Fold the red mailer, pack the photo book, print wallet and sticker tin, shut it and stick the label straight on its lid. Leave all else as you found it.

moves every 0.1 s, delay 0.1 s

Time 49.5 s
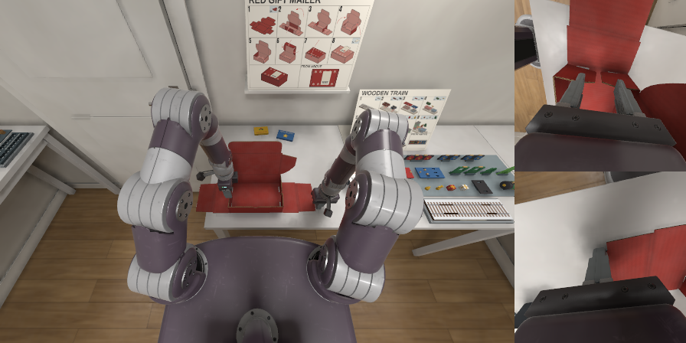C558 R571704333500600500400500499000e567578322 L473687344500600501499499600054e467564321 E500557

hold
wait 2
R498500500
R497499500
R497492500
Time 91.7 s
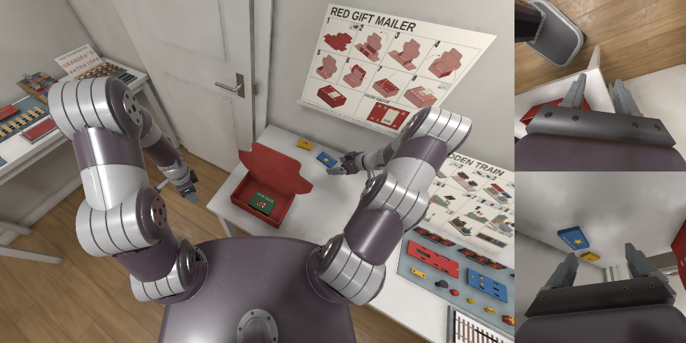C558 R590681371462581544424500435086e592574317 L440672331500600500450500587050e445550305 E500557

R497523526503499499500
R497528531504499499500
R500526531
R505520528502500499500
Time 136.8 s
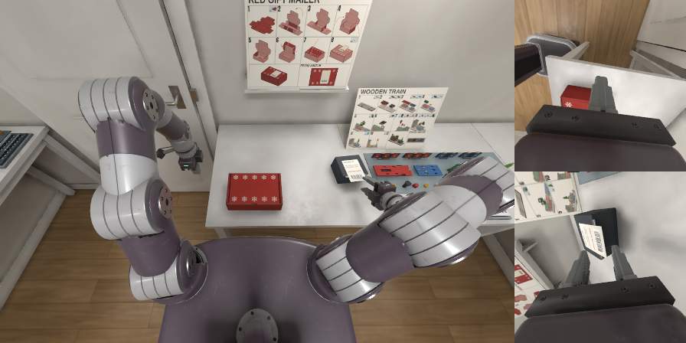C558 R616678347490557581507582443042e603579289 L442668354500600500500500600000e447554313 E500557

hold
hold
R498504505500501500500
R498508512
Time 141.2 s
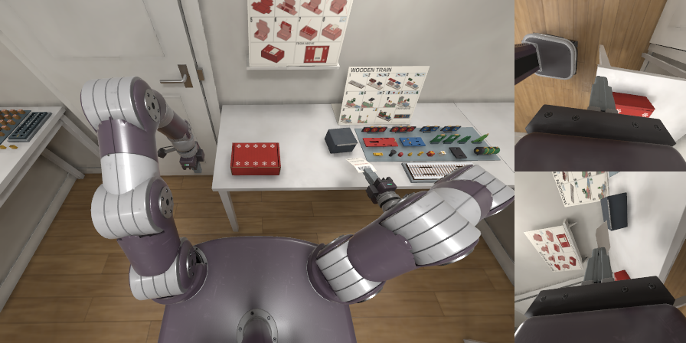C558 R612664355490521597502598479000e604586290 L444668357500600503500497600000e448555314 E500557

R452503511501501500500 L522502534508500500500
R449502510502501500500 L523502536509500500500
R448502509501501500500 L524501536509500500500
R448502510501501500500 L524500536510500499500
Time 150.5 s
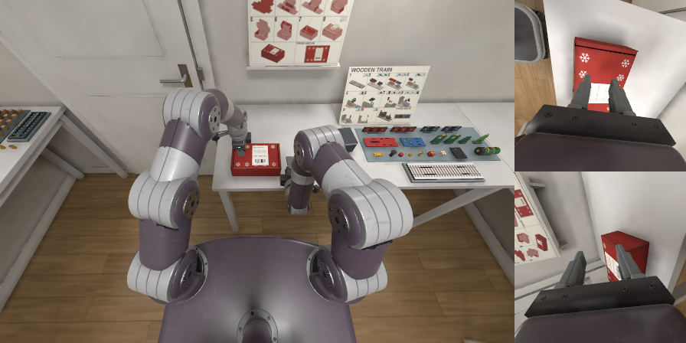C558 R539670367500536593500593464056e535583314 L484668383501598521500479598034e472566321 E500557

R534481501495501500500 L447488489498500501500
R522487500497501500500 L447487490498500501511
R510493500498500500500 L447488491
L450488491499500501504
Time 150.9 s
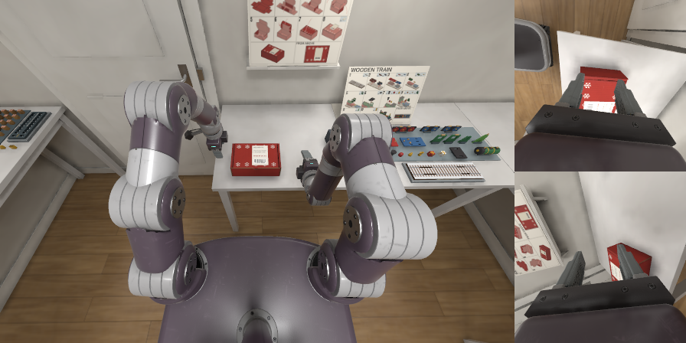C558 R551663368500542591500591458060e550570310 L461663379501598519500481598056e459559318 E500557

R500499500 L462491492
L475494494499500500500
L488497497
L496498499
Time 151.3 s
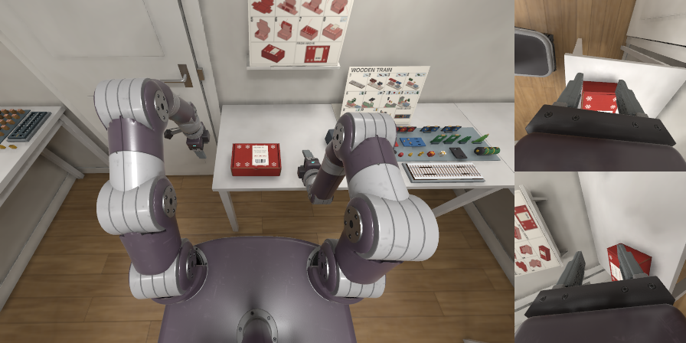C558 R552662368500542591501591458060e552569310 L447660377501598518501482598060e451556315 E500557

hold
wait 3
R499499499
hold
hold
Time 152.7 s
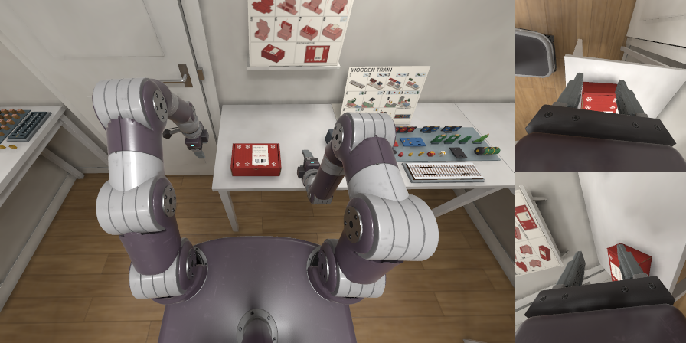C558 R552662368500542591501591458060e551569310 L447660377500598518501482598060e450556315 E500557

done
